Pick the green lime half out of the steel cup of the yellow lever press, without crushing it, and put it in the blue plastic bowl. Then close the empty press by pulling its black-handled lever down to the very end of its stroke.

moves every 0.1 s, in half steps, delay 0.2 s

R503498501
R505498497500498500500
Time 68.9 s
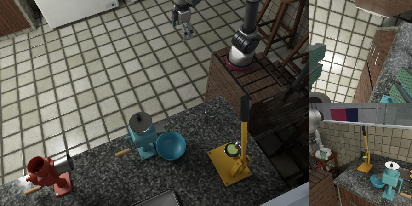C557 R519701487500600499536499407112

R506496491498496501500
R509496480495492503500
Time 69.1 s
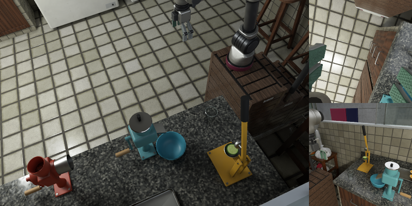C557 R519701487500600499537499407112

R512496469493486504500
R516498457490480504500
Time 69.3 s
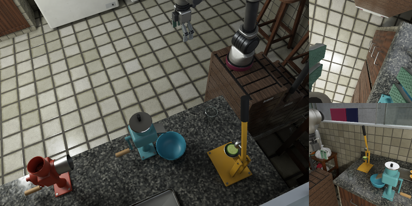C557 R519701485499600498539498408112

R519498448489476505500
R523496439487472506500
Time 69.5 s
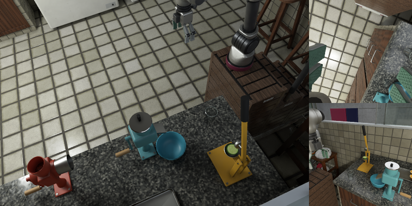C557 R521701479498600494547495412112

R525496430485468507500
R527498427483466506500
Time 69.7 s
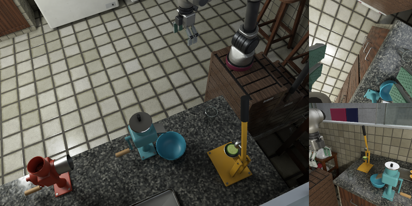C557 R523701474497599490554494416112

R528498424483466506500
R526496425483466506500
